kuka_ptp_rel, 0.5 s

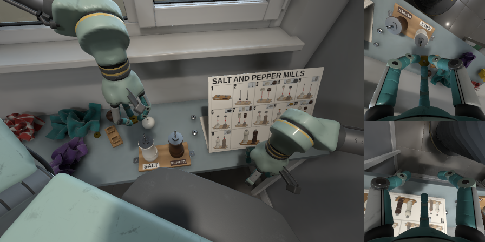R joints 80 35 -95 128 -137 105 142, 366 -123 88, 0 0 -100, -15 99 0, 63, tips 0 -40 147, 34 20 147, -34 20 146. L joints -28 135 27 140 -86 66 -136, 317 264 249, -1 1 -100, -100 4 1, 20, tips 0 18 147, 16 -9 147, -15 -9 146. Torso joints 363. Base. Head 21 52. Camera 95 27 611, 57 23 -79, 37 -93 0

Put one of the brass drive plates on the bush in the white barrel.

R: PTP_REL {A1 -0.05, A2 0.07, A3 -0.02, A4 0.06, A5 -0.06, A6 -0.04, A7 0.02}
L: PTP_REL {A1 -6.36, A2 -0.15, A3 0.75, A4 0.91, A5 -7.49, A6 -1.85, A7 6.80}
L: GRIP(4.9)
